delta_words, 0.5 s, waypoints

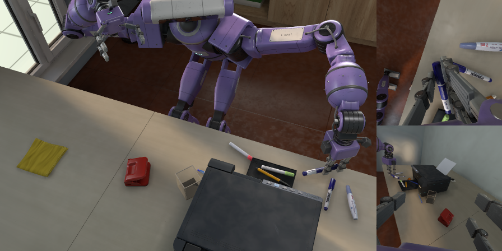R -278 831 1023, 44 27 -86, -88 -4 -47, 128. L 435 1150 707, 0 100 -1, 18 -1 -98, 18. Camera 1211, -5 78 62, 100 7 0

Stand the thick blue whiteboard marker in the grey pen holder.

R right 0 L left 75 up 90 near 10 tipnear 4 cw 6 tipright 1 close 17
